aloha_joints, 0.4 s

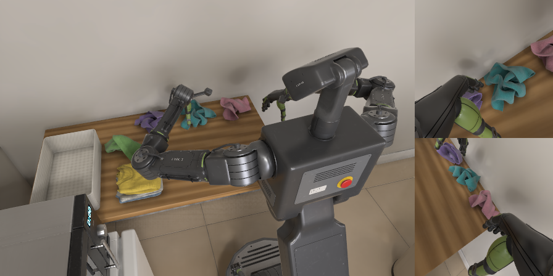R joints 73 46 -75 127 53 -77 54, 433 -98 1009, 0 -1 -100, 90 43 -1, 84, tips 15 -3 125, 21 96 126, 4 97 125, -13 97 121, -28 96 107. L joints 58 52 -52 103 48 -74 42, 562 263 1004, 5 -2 -100, -100 1 -5, 96, tips 15 13 123, 21 -106 124, 4 -106 125, -12 -106 121, -28 -105 102. Torso joints 467. Base. Camera -444 442 1863, 68 -19 -71, -29 -95 -3
[1.012, 0.911, -0.912, 1.797, 0.841, -1.288, 0.734, 1.00, 0.015, 0.013, 0.123, 0.021, -0.106, 0.124, 0.004, -0.106, 0.125, -0.012, -0.106, 0.121, -0.028, -0.105, 0.102, 1.274, 0.805, -1.303, 2.213, 0.919, -1.348, 0.942, 0.88, 0.015, -0.003, 0.125, 0.021, 0.096, 0.126, 0.004, 0.097, 0.125, -0.013, 0.097, 0.121, -0.028, 0.096, 0.107, 0.467, 0.000, 0.000, 0.000]

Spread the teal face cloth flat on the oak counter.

[1.039, 0.877, -0.920, 1.786, 0.793, -1.328, 0.762, 1.00, 0.015, 0.013, 0.123, 0.022, -0.106, 0.124, 0.004, -0.106, 0.125, -0.012, -0.106, 0.121, -0.028, -0.105, 0.102, 1.274, 0.806, -1.302, 2.213, 0.919, -1.348, 0.942, 0.87, 0.015, -0.003, 0.125, 0.022, 0.096, 0.126, 0.004, 0.096, 0.125, -0.012, 0.097, 0.122, -0.028, 0.098, 0.106, 0.467, 0.000, 0.000, 0.000]
